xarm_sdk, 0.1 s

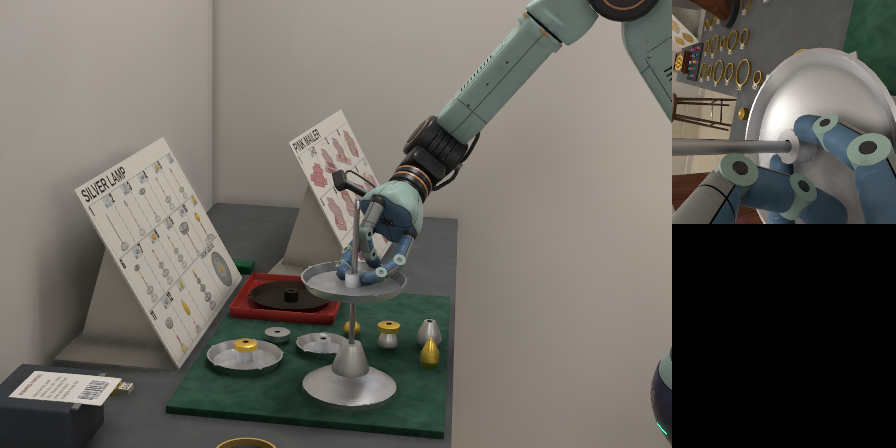R 521 158 191, 38 76 -53, -28 -46 -84, 28, tips 0 28 102, 17 7 149, -17 8 150. Base. Camera 406 1402 601, 11 -96 -27, -99 -12 4
arm.set_servo_cartesian([520.6, 157.9, 190.7, -122.3, 2.1, -27.8])
arm.set_gripper_position(166)
arm.move_thumb(0.0, 28.2, 102.4)
arm.move_index(16.9, 7.0, 149.4)
arm.move_middle(-17.5, 7.9, 149.7)
base.move(0.0, 0.0, 0.0)

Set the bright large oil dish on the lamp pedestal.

arm.set_servo_cartesian([520.5, 157.5, 151.7, -122.3, 2.1, -22.8])
arm.set_gripper_position(76)
arm.move_thumb(0.0, 28.1, 101.9)
arm.move_index(5.2, 4.3, 144.8)
arm.move_middle(-5.6, 5.1, 145.3)
